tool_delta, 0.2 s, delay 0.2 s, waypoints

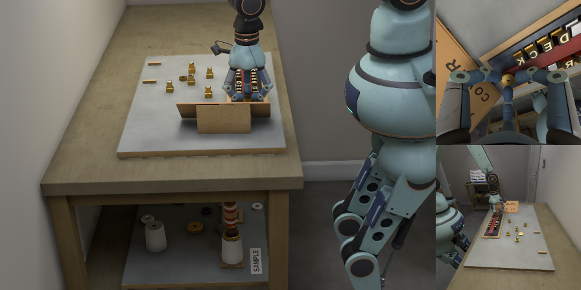R 46 670 1438, -1 100 0, 88 1 48, 25, tips 0 -20 132, 18 10 133, -17 10 133. Base. Camera 722, -2 49 87, 100 4 0

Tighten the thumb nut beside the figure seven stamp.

R500500497500499437501t500500500i499500500m500500500 B499500500
